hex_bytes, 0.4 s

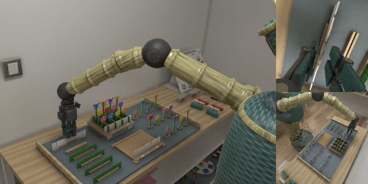R -311 752 1094, -1 100 0, 71 1 -70, 24. Base. Camera 833, 2 42 91, 100 -5 0

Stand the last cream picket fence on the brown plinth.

7E68038EC800800800DFF800800800
